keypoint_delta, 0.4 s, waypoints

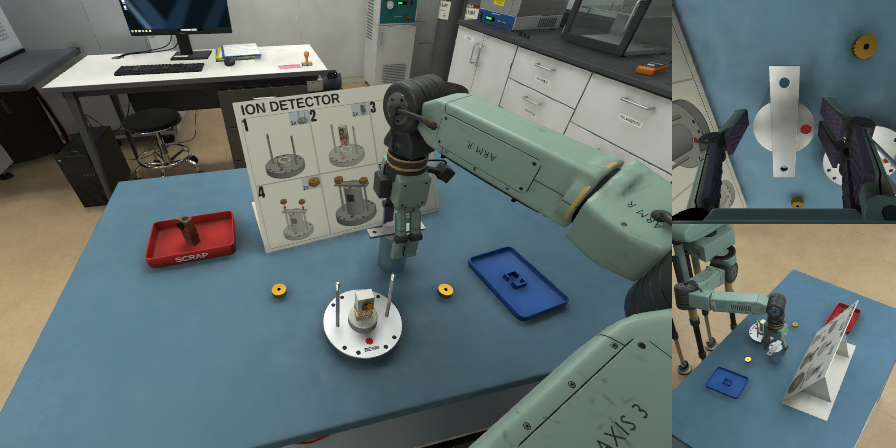R 111 412 459, 0 100 0, 22 0 -98, 74. Base. Head -9 40. Camera 490, 0 64 77, 100 0 0

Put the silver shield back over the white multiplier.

R500501500506499471493499530 B500500500 E500500
